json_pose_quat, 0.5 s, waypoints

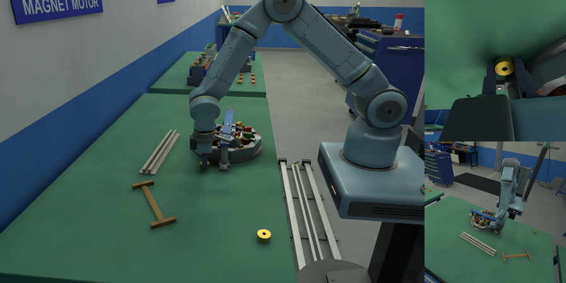R 558 76 16, 0 0 -100, 11 -99 0, 29. Base. Camera 450 920 498, 9 -90 -43, -99 -10 1
{"arm": {"position": [0.558, 0.076, 0.016], "rotation": [0.001, 0.999, 0.054, 0.000], "gripper": 0.029}, "base": [0.000, 0.000, 0.000]}

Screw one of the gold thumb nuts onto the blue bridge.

{"arm": {"position": [0.558, 0.076, 0.022], "rotation": [0.001, 0.999, 0.055, 0.000], "gripper": 0.000}}
